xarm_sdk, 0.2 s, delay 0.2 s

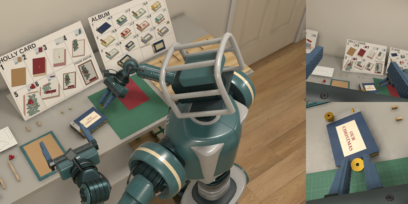R 556 -65 888, 18 70 -69, 97 -26 0, 22. L 272 359 1326, 93 -35 -7, -35 -94 1, 110. Base. Camera -358 760 2287, 40 -52 -75, -78 -62 1
right.set_servo_cartesian([556.3, -65.2, 887.8, -179.9, -46.0, 75.0])
right.set_gripper_position(168)
left.set_servo_cartesian([271.8, 358.7, 1326.4, 169.9, -85.9, -10.4])
left.set_gripper_position(850)
base.move(0.0, 0.0, 0.0)

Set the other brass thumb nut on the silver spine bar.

right.set_servo_cartesian([590.2, 23.4, 888.4, -180.6, -46.0, 83.1])
right.set_gripper_position(80)
left.set_servo_cartesian([271.7, 358.8, 1326.5, 169.7, -85.9, -10.3])
base.move(0.0, -0.1, 0.0)
